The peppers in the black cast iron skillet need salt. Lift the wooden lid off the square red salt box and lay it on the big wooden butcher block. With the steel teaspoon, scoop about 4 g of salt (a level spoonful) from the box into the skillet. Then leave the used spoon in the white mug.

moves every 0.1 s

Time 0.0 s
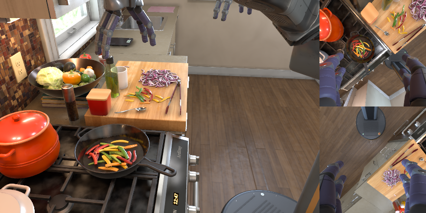C532 R578565543500600500422500437151t522413676i522587676m478587676r478413676e674516591 L473568450500600500578500563152t522588676i522412676m478412676r478588676e546512373

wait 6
R500500500
hold
hold
hold
hold
L499502500500498500500
L495507499501496500500e497507499
L492512498501494501500e495513497
L489516498502492501500e494516497
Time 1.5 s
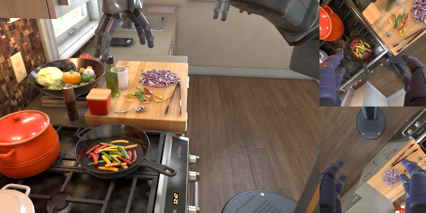C532 R578565543500600500422500437151t522413676i522587676m478587676r478413676e674516591 L471571449499600501574500567152t522588676i522412676m478412676r478588676e545514373

L486520498502490501500e492518498
L485524499502488501500e490521499
L485527503502487501500e489524500
L484531506502486501500e487526503
L483533509501485501500e486526505
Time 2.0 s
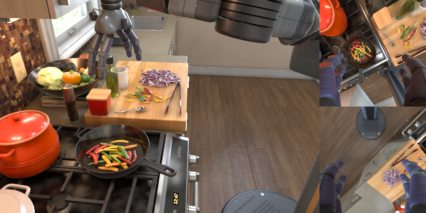C532 R578565543500600500422500437151t522413676i522587676m478587676r478413676e674516591 L463584449498600505559497581152t522588676i522412676m478412676r478588676e539527373

L483533513501486502500e485525508
L484533518501486503500e485524510
L485532521501487503500e485526511
L486529524501488503500e484521515
L487526526500488504500e484518516
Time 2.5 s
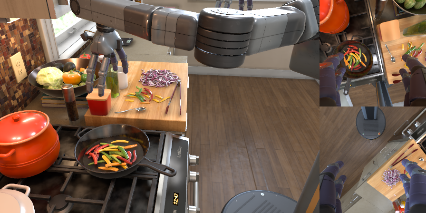C532 R578565543500600500422500437151t522413676i522587676m478587676r478413676e674516591 L453602458493600506535497594152t522588676i522412676m478412676r478588676e530540379

L489523526500489505500e485515517
L490518527500491505500e487512517
L491515525500492505500
L492511523500493505500
L493508520500495504500
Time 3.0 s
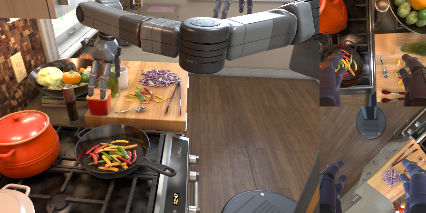C532 R578565543500600500422500437151t522413676i522587676m478587676r478413676e674516591 L446613474484599503516500599152t522588676i522412676m478412676r478588676e523548389

L495506516500496504500
Re501500500 L496504511500497503500e496499507
L498502507500498502500
hold
hold
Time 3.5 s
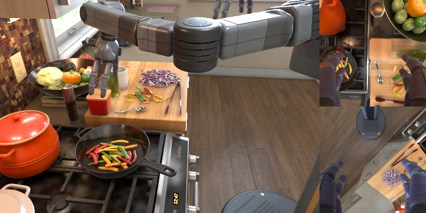C532 R578565543500600500422500437151t522413676i522587676m478587676r478413676e674516591 L444615479479598502510501599152t522588676i522412676m478412676r478588676e520548393

hold
hold
L497503502500500498500t500494500i500506500m500506500r500494500
L494507505500500496500t500488500i500512500m500512500r500488500
L493509507500500496500t500489500i500512500m500512500r500488500
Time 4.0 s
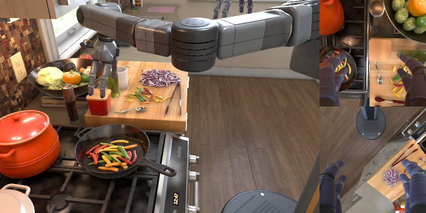C532 R578565543500600500422500437151t522413676i522587676m478587676r478413676e674516591 L442617481483599502511500599139t522579676i522421676m478421676r478579676e519549395

L493509507500501496500t500491500i500511500m500511500r500489500
L493509506500501496500t500494500i500511500m500511500r500489500
L493508506499500496500t500495500i500511500m500511500r500489500
L494508506499500496500t500495500i500509500m500509500r500491500
L493509506500500496500t500493500i500504500m500504500r500496500
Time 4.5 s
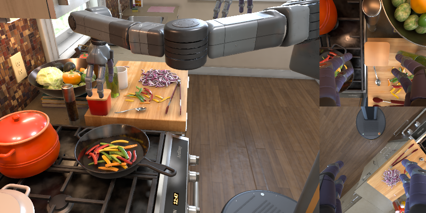C532 R578565543500600500422500437151t522413676i522587676m478587676r478413676e674516591 L438622484492600501511500599114t522569676i522436676m478436676r478564676e515552404

L494510505500500496500t500492500i500503500m500503500r500497500
L495510505500500497500t500501500i500505500m500505500r500495500
L495510505500500497500t500501500i500502500m500502500r500498500
L495510504500500498500t500501500i500501500m500501500r500499500
L496510503500500498500t500493500i500506500m500506500r500494500
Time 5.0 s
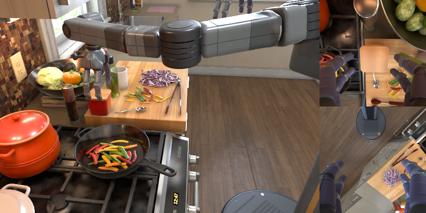C532 R578565543500600500422500437151t522413676i522587676m478587676r478413676e674516591 L436628486497600501511499599108t522566676i522440676m478440676r478560676e513554411

L497510502t500496500i500499500m500499500r500501500
L498511502499500499500
L498510502
hold
L500501500
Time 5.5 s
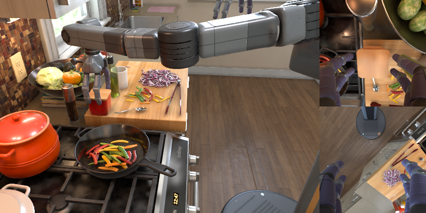C532 R578565543500600500422500437151t522413676i522587676m478587676r478413676e674516591 L434633487500600500511500599104t522562676i522439676m478439676r478561676e512556415

Lt500496500i500504500m500504500r500496500
Lt500488500i500511500m500511500r500489500
Li500511500m500511500r500489500
Lt500491500i500512500m500512500r500488500
Li500505500m500505500r500495500
Lt500505500
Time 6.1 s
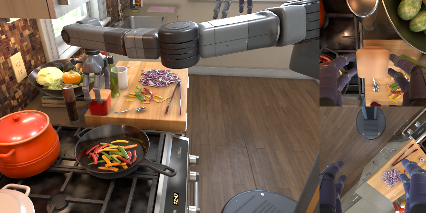C532 R578565543500600500422500437151t522413676i522587676m478587676r478413676e674516591 L434633487499600500511500599084t522551676i522448676m478449676r478552676e512556415

Lt500501499i500509499m500509499r500491499
Lt500496499i500514498m500514498r500485498
Li500514498m500514498
Li500513499m500513499
Li500512499
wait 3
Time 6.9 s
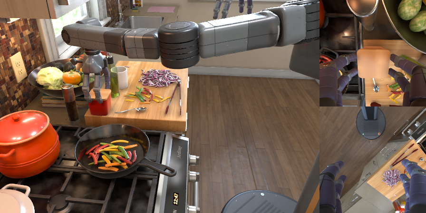C532 R578565543500600500422500437151t522413676i522587676m478587676r478413676e674516591 L434633487499600500511500599083t522553676i522451676m478451676r478552676e512556415

L501491500
L504483500
L518483500
L533489499500500499500
L544492498
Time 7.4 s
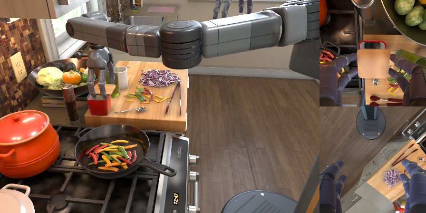C532 R578565543500600500422500437151t522413676i522587676m478587676r478413676e674516591 L442627487499600500511500599083t522553676i522451676m478451676r478552676e514554409

L551493501
L552494510
L548496520
L542499531500500499500
L536501539
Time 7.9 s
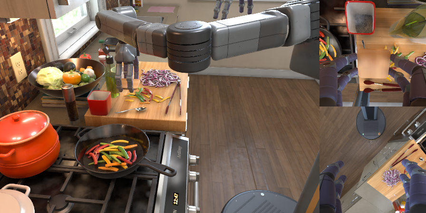C532 R578565543500600500422500437151t522413676i522587676m478587676r478413676e674516591 L466624493499600501511500599083t522553676i522451676m478451676r478552676e516552401

L531501544
L528501546
L528501546
L528502545e492503536
L527502546e494503536
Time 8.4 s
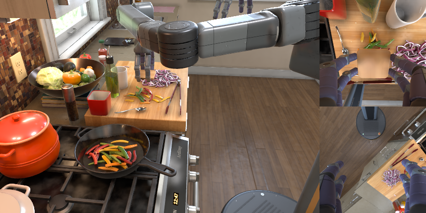C532 R578565543500600500422500437151t522413676i522587676m478587676r478413676e674516591 L484625521500600500511500599083t522553676i522451676m478451676r478552676e511556418

L526501547
L526504546
L525504546
L524504547
L524504547
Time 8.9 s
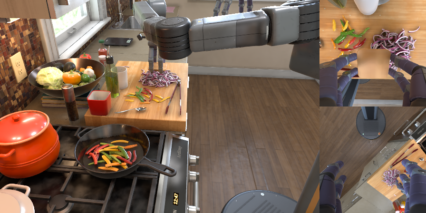C532 R578565543500600500422500437151t522413676i522587676m478587676r478413676e674516591 L496627545500600500511500599083t522553676i522451676m478451676r478552676e510560442

L525504547
L524504547
L524505547
L524505546
L524504547
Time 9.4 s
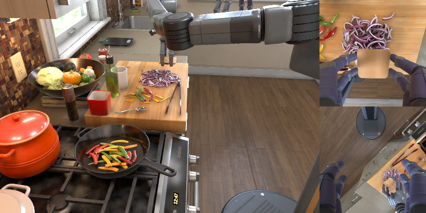C532 R578565543500600500422500437151t522413676i522587676m478587676r478413676e674516591 L510630574501600500511500599083t522553676i522451676m478451676r478552676e516562468

L523504547
L523505546
L523507545
L519513538
L514521528
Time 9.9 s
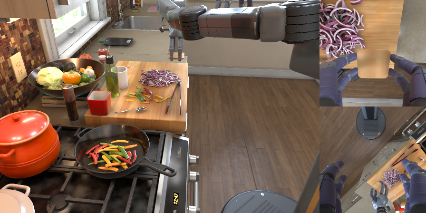C532 R578565543500600500422500437151t522413676i522587676m478587676r478413676e674516591 L522634599501600500511500599083t522553676i522451676m478451676r478552676e532562494

L509527519
L506529514
L504526510
L502520507
L501514503
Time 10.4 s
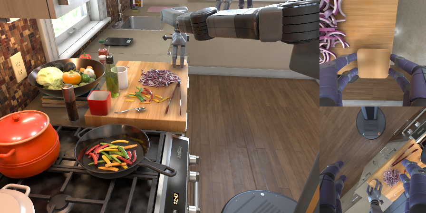C532 R578565543500600500422500437151t522413676i522587676m478587676r478413676e674516591 L525648607500600500511500599083t522553676i522451676m478451676r478552676e543566503

L501511500t500496500i500509499m500509499r500488499
L500506500t500499500i500503500m500503500r500496500
Lt500501500i500499500m500499500r500501500
Lt500502500i500498500m500498500r500502500
Lt500503500i500496500m500496500r500503500
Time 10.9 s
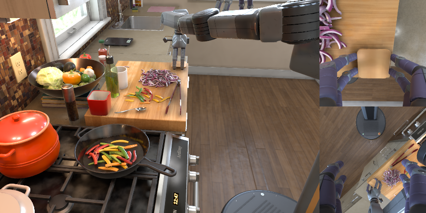C532 R578565543500600500422500437151t522413676i522587676m478587676r478413676e674516591 L526651607500600500511500599086t522555676i522450675m478450675r478554676e544567504

Lt500504500i500495500m500495500r500504500
Lt500504500i500491500m500490500r500504500
Lt500502500i500490500m500490500r500502500
Li500491500m500490500
Lt500499500
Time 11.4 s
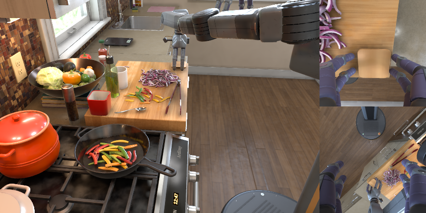C532 R578565543500600500422500437151t522413676i522587676m478587676r478413676e674516591 L526651607500600500511500599099t522559676i522441675m478441675r478558676e544567504

Lm500496501
Li500498501
Li500499501m500499501
Li500503500
Li500504500m500499500
L499500499t500501500m500499500r500501500
L498493498i500501500
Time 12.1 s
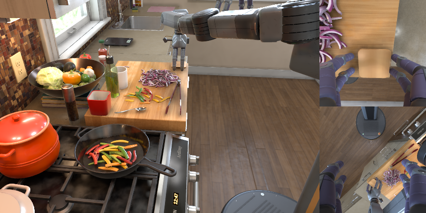C532 R578565543500600500422500437151t522413676i522587676m478587676r478413676e674516591 L526651607500600500511500599098t522558676i522441676m478439676r478558676e544567504

L498482497m500501500
L497469495
L495463490t500497500i500504500m500503500r500496500
L490468477t500489500i500512500m500511500r500488500
L485480464t500489500i500512500m500511500r500488500
